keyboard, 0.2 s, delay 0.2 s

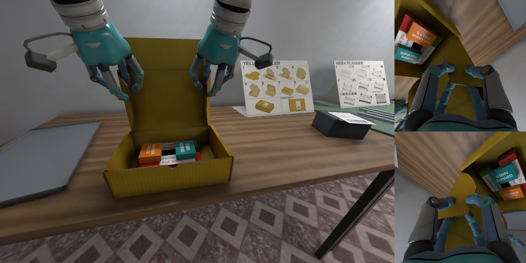R 27 52 356, -18 85 50, -97 -6 -25, 26, tips 0 -20 124, 22 0 124, 0 20 123, -20 0 124. L -166 53 326, -1 85 53, -99 7 -13, 26, tips 0 20 123, 22 0 124, 0 -19 123, -20 0 123. Base. Head -11 27. Camera 1036, 0 45 89, 100 0 0

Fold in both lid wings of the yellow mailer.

R> a2 w1 e3 j1 x1 index -1 0 -1 L> w1 i1 q3 l1 index -1 0 -1
